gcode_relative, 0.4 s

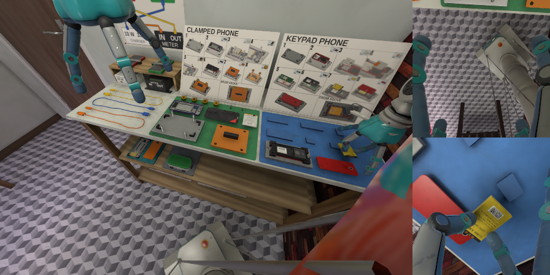R 114 -570 54, 0 -1 -100, -64 -77 1, 20, tips 0 -16 123, 87 0 116, 0 17 124, -82 0 119. L 416 -47 302, 0 0 -100, 0 -100 0, 126, tips 0 73 123, 73 0 123, 0 -73 123, -73 0 123. Base. Camera 141 -40 417, 55 -33 -77, -52 -85 0

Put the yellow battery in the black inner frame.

T1 G91 G1 X54.0 Y71.2 Z4.6 A0.0 B0.1 C38.5 S5.9
